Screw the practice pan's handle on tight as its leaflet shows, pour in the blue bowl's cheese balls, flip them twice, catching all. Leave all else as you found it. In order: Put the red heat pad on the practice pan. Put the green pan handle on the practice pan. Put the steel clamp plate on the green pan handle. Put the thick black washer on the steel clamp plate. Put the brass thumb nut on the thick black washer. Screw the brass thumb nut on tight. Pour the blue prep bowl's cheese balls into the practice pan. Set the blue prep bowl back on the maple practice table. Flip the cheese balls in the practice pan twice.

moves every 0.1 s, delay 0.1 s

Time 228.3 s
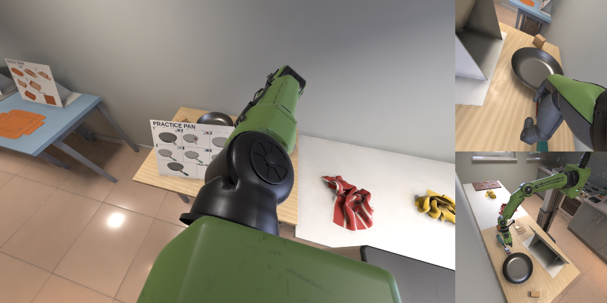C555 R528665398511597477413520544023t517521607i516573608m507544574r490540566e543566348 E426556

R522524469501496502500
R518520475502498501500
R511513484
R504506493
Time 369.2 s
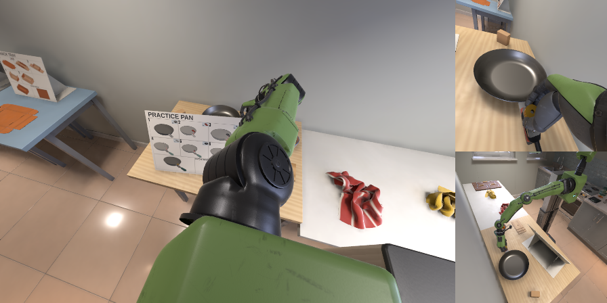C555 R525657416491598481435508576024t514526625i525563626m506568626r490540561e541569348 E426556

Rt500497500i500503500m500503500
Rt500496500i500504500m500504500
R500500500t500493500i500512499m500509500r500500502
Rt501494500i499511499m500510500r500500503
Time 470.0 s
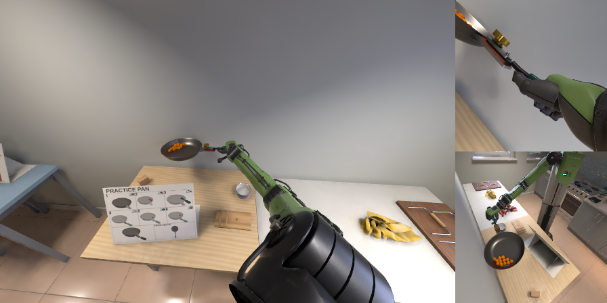C540 R503650425508591540480462591000t579574579i521542564m506540564r490538559e543613320 E454540

Rt488507500m500500502r503500498
Rt489507498i500502501m500500499r502501498
Rt491509495i500500495r499501497
Rt494512490i501500491m500500498r497502497
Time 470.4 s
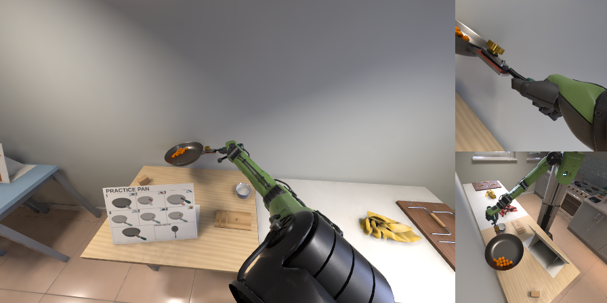C540 R503650425509591540480462590000t571569588i520543569m505540565r492537559e543614320 E454540

Rt506511486i501499495r498501499
Rt500515481i501500492m500501498r498501500
Rt500515480i501500491m500501497
Rt499515480i501501491r499502499
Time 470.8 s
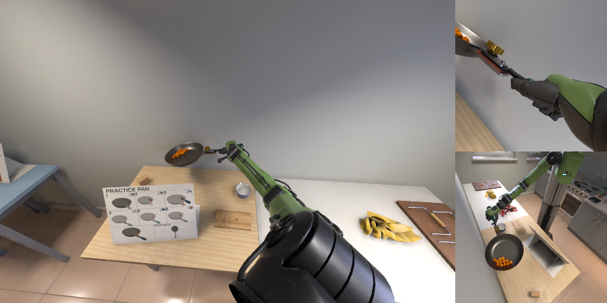C540 R503650425509591540480463591000t576572584i521542565m505540564r490537559e543613320 E454540

Rt494516481i501501492
Rt489517482i500502494r501502498
Rt486518483i498503497m500500501r501501497
hold
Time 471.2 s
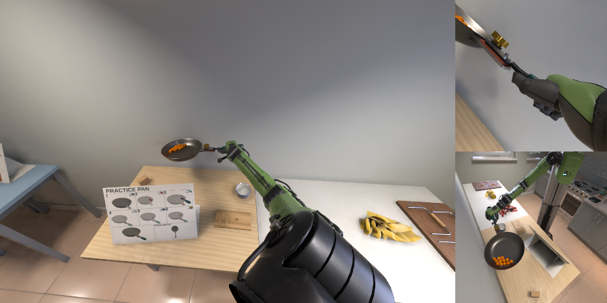C540 R503650425509591540480462591000t578576575i521542561m505540563r490538559e543613320 E454540

Rt501506495i499500503r500499499
Rt495506500i500500505m500500501
Rt488507501i501500506
Rt486509500
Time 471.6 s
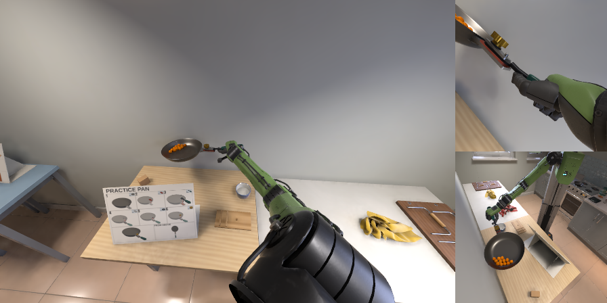C540 R503650425509591540480462591000t577571584i520542567m505540564r490537559e543613320 E454540

Rt486509498i501501500r500501498
Rt488512494i500501495m500500499
Rt490515489i500500491m500500498r500502498
Rt507511485i500500495m500500499r500501500
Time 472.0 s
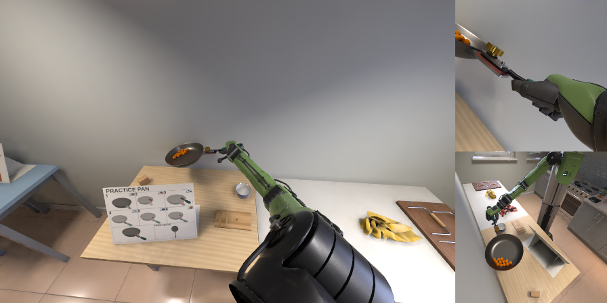C540 R503650425509591540480462590000t572569589i521542568m505540565r490537559e543614320 E454540

Rt501516480i500502493m500501498
Rt498517480i499502493r501501499
Rt496517480i499502493
Rt493517480i499502493r501501498
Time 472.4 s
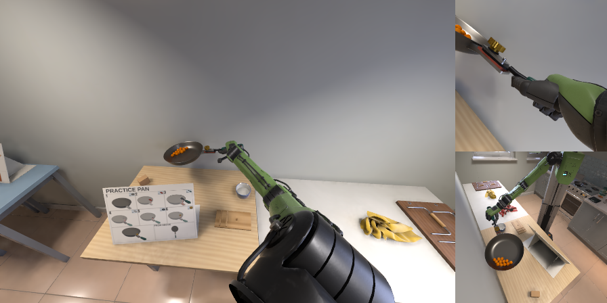C540 R503650425509591540480462590000t578574580i520542563m505541563r491538559e543614320 E454540

Rt491517481i499503495r500501497
Rt490517482i500503496m501500501r499502497
hold
Rt497506496i501500503m500499501r499500500
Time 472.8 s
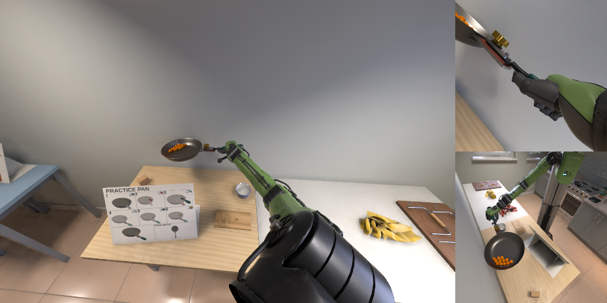C540 R503650425509591540480463591000t579576575i520542562m506541563r491538558e543613320 E454540

Rt491506499i501500505r498501500
Rt491504500i502500506m499500500r498501500
Rt492504499
Rt493505497i501500499r500501499
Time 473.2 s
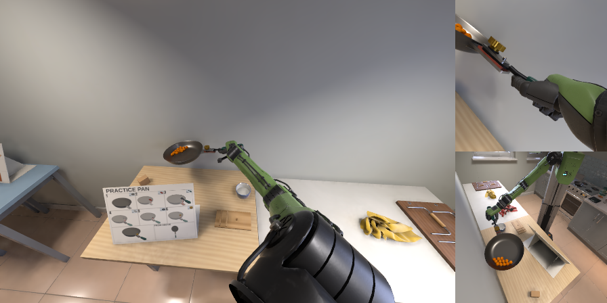C540 R504650425509591540480462591000t574570585i522542568m505540564r489538560e543613320 E454540

Rt495508493i499500493m500501499r502501498
hold
Rt500515483i498501493r502500499
Rt497517481i498502492m501501498r501500498
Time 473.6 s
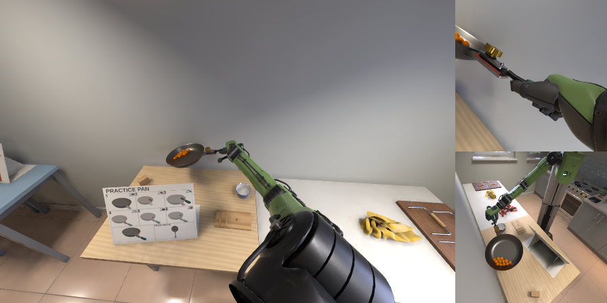C540 R504650425509591540480463591000t573568587i521541567m505540565r490538559e543613320 E454540

Rt493520481
Rt487521481i499502493m501501498r500501497
Rt482522482i500503494r499501498
Rt479522482i501503496r498502498
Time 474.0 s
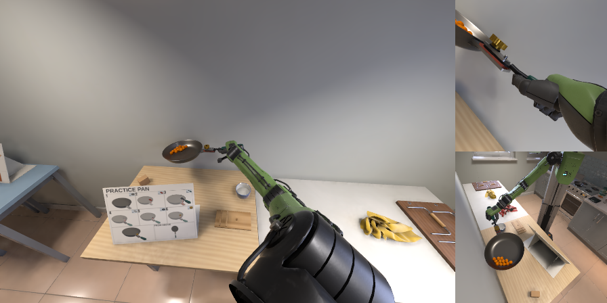C540 R503650425509591540480463590000t577575578i519542562m506541563r491537558e543614320 E454540

hold
hold
hold
hold
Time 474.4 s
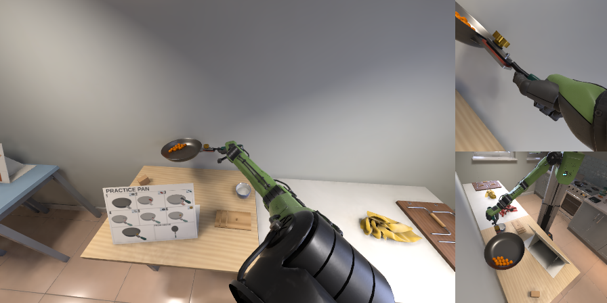C540 R503650425509591540479462590000t577577576i520542562m506541563r489538559e543614320 E454540

E502500
E519500
E549501
E583503
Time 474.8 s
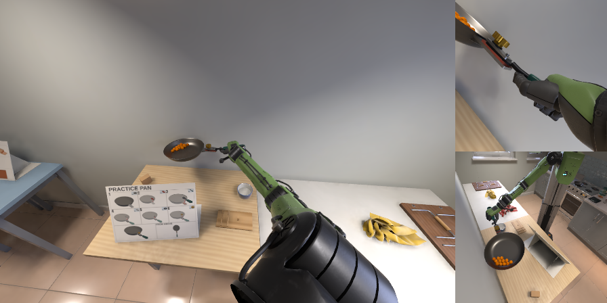C540 R524650423513591539489462592000t577577576i520542562m506541563r489538559e552614315 E460540

E610504
E620505
E611505
E583504
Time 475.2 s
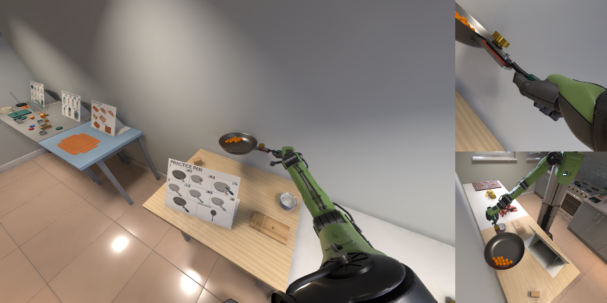C541 R610650391529591529532462587000t577577576i520542562m506541563r489538559e586613281 E488541

hold
hold
hold
hold
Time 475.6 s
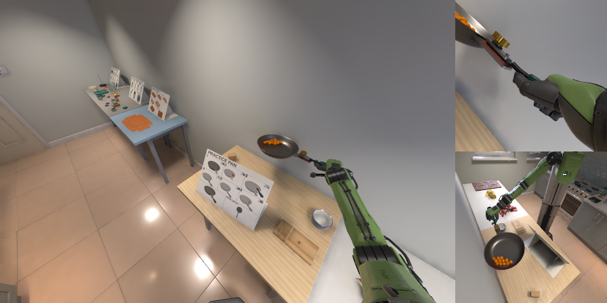C541 R628650377532591525542462583000t577577576i520542562m506541563r489538559e592613270 E494541

hold
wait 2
R490504503506498507500
R485507507507495506500
R475501511508492505500
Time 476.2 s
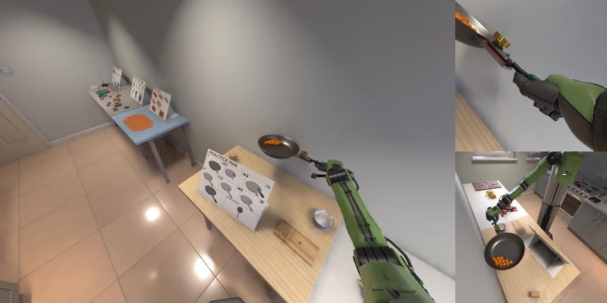C541 R627651378532591527538461584000t576578576i520542562m506541563r489538559e590614271 E494541

R466490514509490504500t500501500i501499502m499499502r501500500
R459483516510490504500t495501500i501499504m498499503
R456483515509491505500t497500500i501499504m498499504r502500500
R455485515508492505500t496501499i501501502m498499503
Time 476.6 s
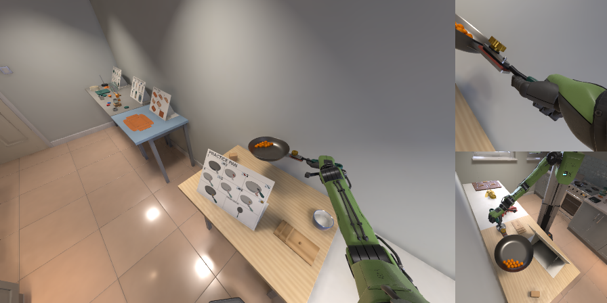C541 R616646385532588535526456586000t575569586i521541567m505540566r490537559e587616273 E494541

R454482516508492506500t495506495i500502498m499500500r501501499
R453483516507493508500t494512491i499503495m501501498r500502498
R453483514506494508500
R451482514505494509500t497514487i500502494m502501497r498501498
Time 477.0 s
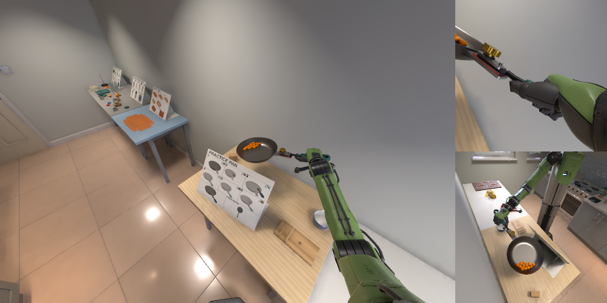C541 R601638392530586541517453587000t572567588i520541567m505540565r491538559e580617277 E494541

R450483514504494509500t498513487i501501493m502501496
R449483514503493509500i501501492m502501496r497501498
R449483513503492508500t498511488i501501491m502501496r498501497
R448482513503491507500t497511489m501501497
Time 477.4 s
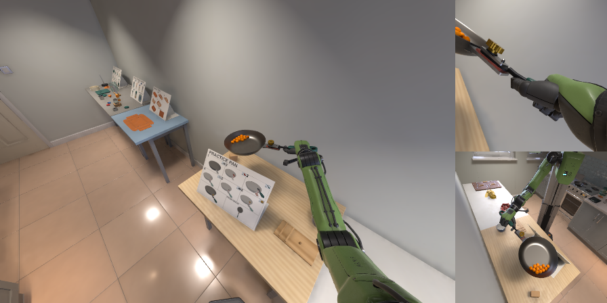C541 R583630398526586543509453588000t575570583i521540564m507540563r488538558e572618283 E494541

R447481513503491507500i500502493m499501498r501501497
R445481513502490507500
R445481512501490506500
R445481512501490506500
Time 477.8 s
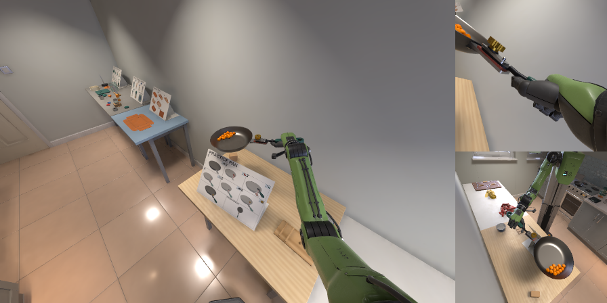C541 R569624403524586545498454589000t576571582i521540563m506540563r489537558e561617290 E494541

R444480511502489506500
R442479511502488506500
R443479510502489506500
R449481508501490506500
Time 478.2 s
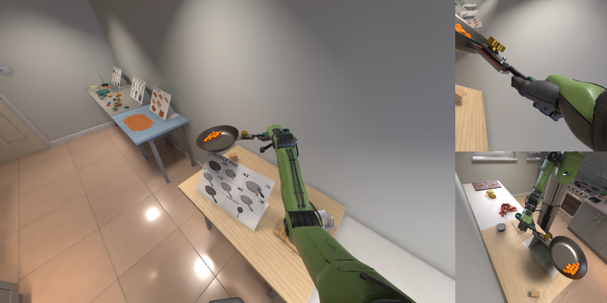C541 R551617409523585547484455588000t576571582i521541563m506540563r489537558e551614297 E494541

R457484505501492507500
R470490501
R480495499502497510500
hold
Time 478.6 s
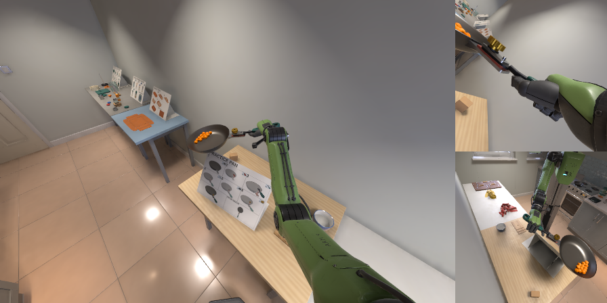C541 R544613411522585548478456587000t576571582i521541563m506540563r489537558e546612299 E494541

R486496498500498510500
R485496498
R484496498499498510500
hold
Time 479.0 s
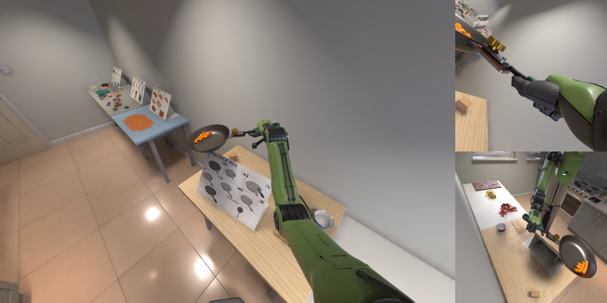C541 R544613411522585549478456587000t577570582i521541563m506540563r489537558e546612299 E494541

R485496498498498510500
hold
R485496498499499511500
R484496498500499513500
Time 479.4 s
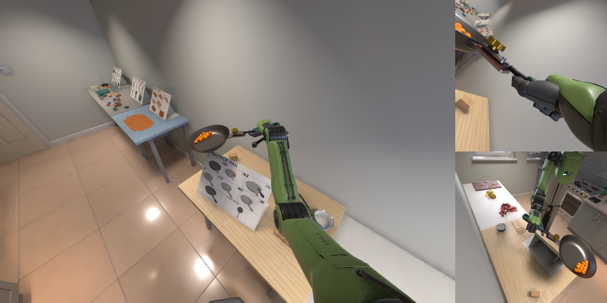C541 R544613410522586547478458588000t578570582i521541563m506540563r489537558e546611300 E494541

R484496498501500515500
R484495498501501517500
R485496497501501517500
R485496497502501517500
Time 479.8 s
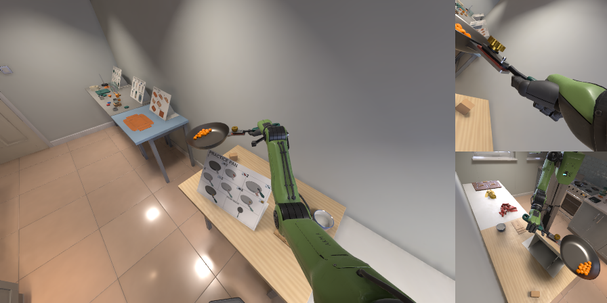C541 R544613411517587546485456588000t576571582i521541563m506540563r489537558e546611300 E494541

R484496497502501517500
R484496496502501516500
R482496495502499513500
R480497493502496509500
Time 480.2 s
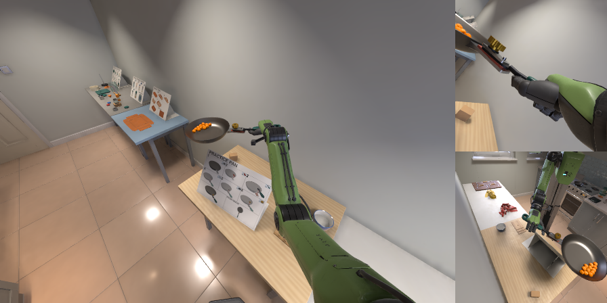C541 R543613410512587547492453588000t576571582i521541563m506540563r489537558e546612299 E494541

R480497492501495506500
R481497492501494504500
R482496494501494504500
R483497495501495505500
